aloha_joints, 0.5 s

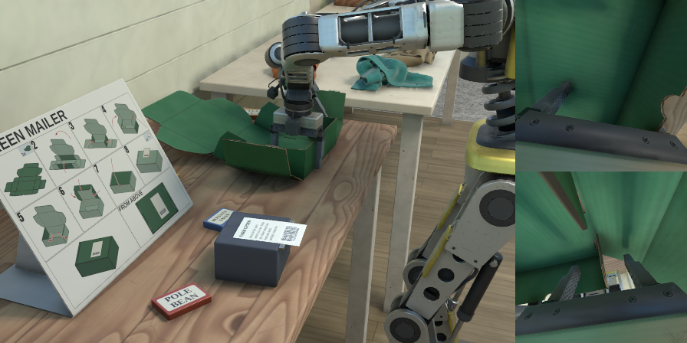R joints 71 18 -92 56 102 -100 41, 421 -125 55, -58 2 -82, -3 -100 0, 77. L joints 82 14 -116 85 84 -62 -17, 427 38 14, 1 0 -100, -100 3 -1, 102. Torso joints 435. Base. Camera -26 1405 612, 35 -85 -40, -93 -38 0
[1.433, 0.241, -2.024, 1.478, 1.464, -1.077, -0.303, 0.93, 1.232, 0.307, -1.611, 0.985, 1.782, -1.745, 0.720, 0.70, 0.435, 0.000, 0.000, 0.000]

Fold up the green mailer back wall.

[1.408, 0.228, -2.018, 1.422, 1.508, -1.088, -0.365, 0.93, 1.356, 0.318, -1.559, 1.026, 1.730, -1.773, 0.608, 0.82, 0.435, 0.000, 0.000, 0.000]
